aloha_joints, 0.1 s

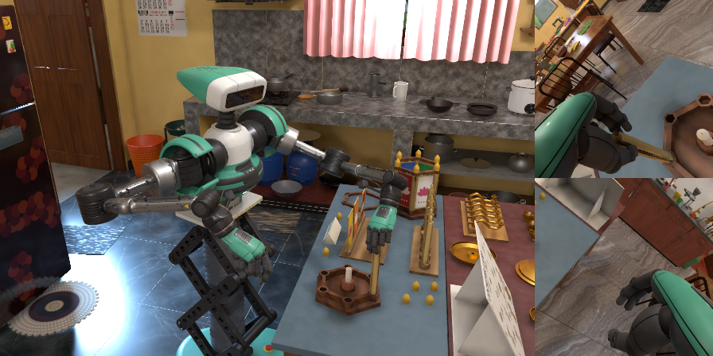R joints 101 104 -88 122 92 -63 3, 397 -401 331, 0 0 -100, 96 26 0, 34, tips 15 22 124, 24 71 125, 6 71 125, -10 40 66, -21 39 60. L joints 63 26 -52 73 89 -78 -57, 548 57 218, 4 -5 -100, 0 100 -5, 17, tips 16 -30 125, 21 -65 125, 4 -61 127, -10 -41 66, -22 -39 60. Torso joints 315. Base. Camera 982 -1200 1031, -51 76 -40, 84 55 -2
[1.104, 0.462, -0.907, 1.267, 1.553, -1.355, -1.004, 0.18, 0.016, -0.030, 0.125, 0.021, -0.065, 0.125, 0.004, -0.061, 0.127, -0.010, -0.041, 0.066, -0.022, -0.039, 0.060, 1.763, 1.822, -1.531, 2.124, 1.603, -1.092, 0.044, 0.35, 0.015, 0.022, 0.124, 0.024, 0.071, 0.125, 0.006, 0.071, 0.125, -0.010, 0.040, 0.066, -0.021, 0.039, 0.060, 0.315, 0.000, 0.000, 0.000]

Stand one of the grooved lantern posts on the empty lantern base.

[1.092, 0.459, -0.909, 1.262, 1.548, -1.344, -1.014, 0.03, 0.014, -0.037, 0.123, 0.021, -0.065, 0.125, 0.004, -0.055, 0.125, -0.010, -0.041, 0.066, -0.021, -0.039, 0.059, 1.763, 1.822, -1.531, 2.124, 1.603, -1.092, 0.044, 0.36, 0.015, 0.022, 0.124, 0.024, 0.071, 0.125, 0.006, 0.072, 0.125, -0.010, 0.040, 0.066, -0.021, 0.039, 0.059, 0.315, 0.000, 0.000, 0.000]
